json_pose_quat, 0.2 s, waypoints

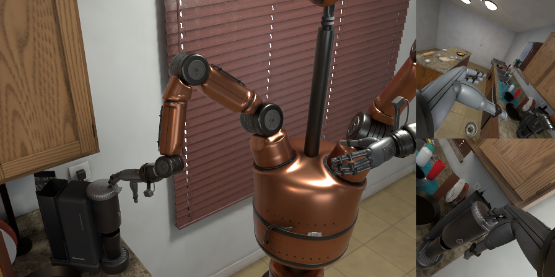R 316 -567 1269, -1 -38 -93, -2 -93 38, 81, tips 13 -10 103, 18 89 104, 3 90 105, -11 90 102. L 443 88 1615, -12 -94 -31, -99 13 -2, 81, tips 13 10 103, 18 -89 104, 3 -89 105, -11 -90 102. Camera 1348 69 2134, -83 -27 -49, -31 95 -1
{"right": {"position": [0.316, -0.567, 1.269], "rotation": [0.192, 0.981, -0.011, -0.002], "gripper": 0.081, "thumb": [0.013, -0.010, 0.103], "index": [0.018, 0.089, 0.104], "middle": [0.003, 0.090, 0.105], "ring": [-0.011, 0.090, 0.102]}, "left": {"position": [0.443, 0.088, 1.615], "rotation": [0.439, 0.529, -0.611, 0.393], "gripper": 0.081, "thumb": [0.013, 0.010, 0.103], "index": [0.018, -0.089, 0.104], "middle": [0.003, -0.089, 0.105], "ring": [-0.011, -0.090, 0.102]}}

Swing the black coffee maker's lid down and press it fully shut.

{"right": {"position": [0.317, -0.567, 1.258], "ring": [-0.010, 0.090, 0.103]}}
